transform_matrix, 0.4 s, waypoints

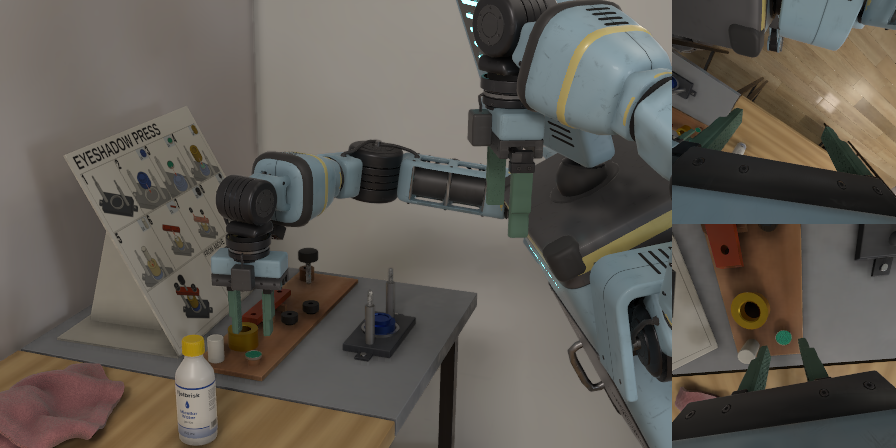R 595 -128 71, -1 0 -100, -96 26 1, 40. L 284 232 370, 0 0 -100, 0 100 0, 110. Base. Camera 518 1249 693, -4 -95 -31, -100 4 -1
right matrix: -0.264 -0.965 -0.010 0.595 -0.965 0.264 -0.002 -0.128 0.004 0.009 -1.000 0.071; gripper: 0.040
left matrix: -1.000 -0.002 0.002 0.284 -0.002 1.000 0.000 0.232 -0.002 0.000 -1.000 0.370; gripper: 0.110
base: 0.000 0.000 0.000

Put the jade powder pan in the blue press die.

right matrix: -0.264 -0.964 -0.003 0.595 -0.964 0.264 -0.001 -0.128 0.002 0.003 -1.000 0.029
left matrix: -1.000 -0.002 0.001 0.284 -0.002 1.000 -0.001 0.231 -0.001 -0.001 -1.000 0.370
